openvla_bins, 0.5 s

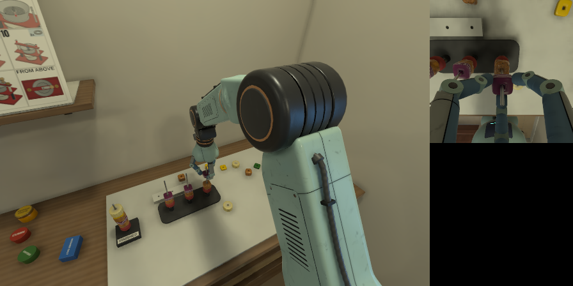R -34 115 716, 0 79 61, 100 5 -5, 29, tips 0 -22 146, 21 13 146, -18 11 146. Base. Camera 695, 0 -79 -61

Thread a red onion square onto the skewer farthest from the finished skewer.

128 154 148 128 128 128 26 128 128 128 128 128 128 128 128 128 128 128 128
